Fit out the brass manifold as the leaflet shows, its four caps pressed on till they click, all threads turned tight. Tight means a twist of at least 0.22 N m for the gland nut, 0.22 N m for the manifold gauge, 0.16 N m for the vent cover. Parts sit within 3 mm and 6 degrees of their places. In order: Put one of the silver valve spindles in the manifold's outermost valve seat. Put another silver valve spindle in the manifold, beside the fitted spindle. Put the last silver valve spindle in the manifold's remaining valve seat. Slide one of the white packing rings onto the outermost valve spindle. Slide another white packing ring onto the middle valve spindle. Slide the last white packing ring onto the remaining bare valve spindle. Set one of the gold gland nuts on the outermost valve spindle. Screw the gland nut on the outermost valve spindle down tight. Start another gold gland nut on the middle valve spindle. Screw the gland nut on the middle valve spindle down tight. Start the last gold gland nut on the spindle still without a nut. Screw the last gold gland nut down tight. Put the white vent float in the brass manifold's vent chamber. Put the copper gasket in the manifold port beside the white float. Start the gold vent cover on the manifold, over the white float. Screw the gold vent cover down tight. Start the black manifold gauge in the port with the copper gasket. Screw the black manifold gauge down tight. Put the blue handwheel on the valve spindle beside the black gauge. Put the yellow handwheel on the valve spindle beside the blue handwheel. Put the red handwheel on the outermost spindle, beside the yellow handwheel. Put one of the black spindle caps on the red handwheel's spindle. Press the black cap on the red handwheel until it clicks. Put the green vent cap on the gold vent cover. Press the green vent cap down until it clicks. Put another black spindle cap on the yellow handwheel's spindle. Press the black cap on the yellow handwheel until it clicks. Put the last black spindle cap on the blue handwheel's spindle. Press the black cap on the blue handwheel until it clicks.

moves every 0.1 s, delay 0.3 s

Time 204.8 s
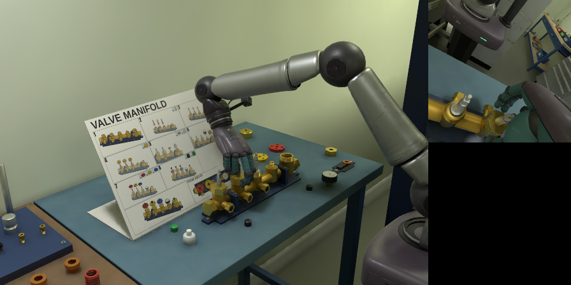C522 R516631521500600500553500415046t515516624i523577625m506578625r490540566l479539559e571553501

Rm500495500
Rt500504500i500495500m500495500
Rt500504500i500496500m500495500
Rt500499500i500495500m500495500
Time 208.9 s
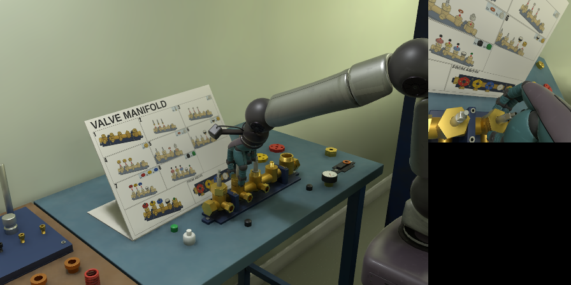C522 R516631522500600500483500599027t515524624i524567625m506566625r490543556l478542551e585543442

R501498500500523500500
R501498500500523500500
R502498500500523500500t504526492i498484495m500488495
R502498500500523500500t504528490i498483494m500487494
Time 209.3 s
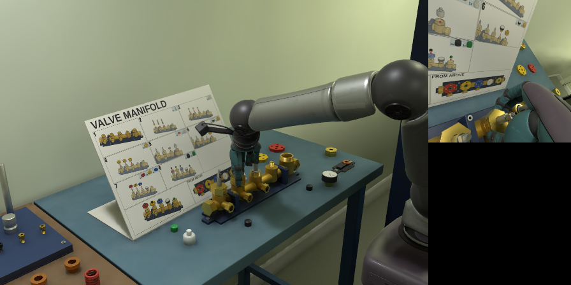C522 R516631522500600500512500599027t514524624i524567625m506566625r490543556l478542551e577550436

R502498500500523499500
R501498500499523499500t504527491i497484495m499487495
R501498500499523500500t505529490i496484495m499486494
R502498500499523500500t506529490
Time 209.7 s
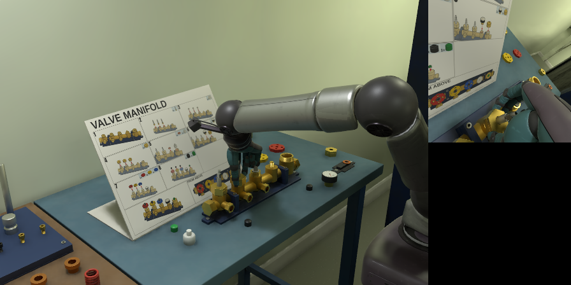C522 R516631522500600501539500592027t514524624i525566625m507567625r490543556l478542551e570556435

R502498500500523500500
R502498500500523500500t507529490
R502498500500523500500
R502498500499523500500
